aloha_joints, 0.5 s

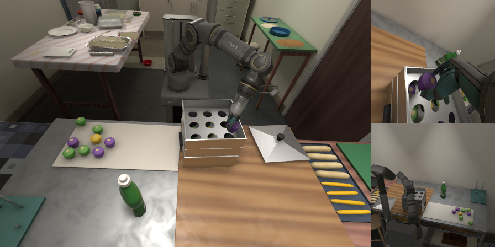R joints -25 32 16 66 -46 79 87, 536 219 1111, 0 -1 -100, 76 -65 0, 28, tips 13 11 104, 13 65 105, 5 38 54. Torso joints 581. Base. Camera 959 38 1554, -69 2 -73, -2 100 4
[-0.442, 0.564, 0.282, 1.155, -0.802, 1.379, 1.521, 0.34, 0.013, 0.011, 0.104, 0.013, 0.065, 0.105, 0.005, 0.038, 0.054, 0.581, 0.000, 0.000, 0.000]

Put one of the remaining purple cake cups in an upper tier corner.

[-0.431, 0.572, 0.291, 1.220, -0.816, 1.314, 1.563, 0.16, 0.013, 0.018, 0.104, 0.014, 0.057, 0.104, 0.005, 0.038, 0.054, 0.581, 0.000, 0.000, 0.000]
